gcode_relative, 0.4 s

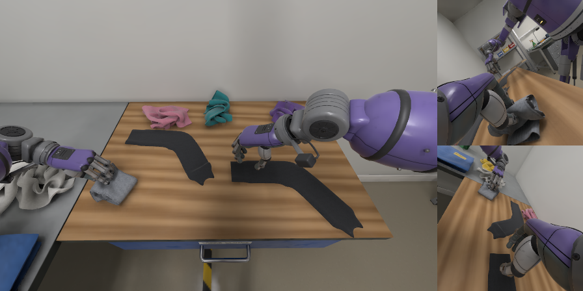R 436 -83 914, 1 1 -100, 49 87 1, 35, tips 15 22 125, 21 71 125, 4 71 125, -13 72 121. L 416 330 849, -4 -44 -90, 8 89 -44, 5, tips 13 -28 125, 21 -48 125, 6 -49 126, -13 -48 122. Base. Head 0 50. Camera 165 0 1303, 64 0 -77, 0 -100 0

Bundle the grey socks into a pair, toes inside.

T1 G91 G1 X0.0 Y0.0 Z0.0 A0.0 B0.0 C0.0 S34.8
T2 G91 G1 X0.4 Y4.4 Z-3.8 A0.0 B0.0 C0.8 S0.0
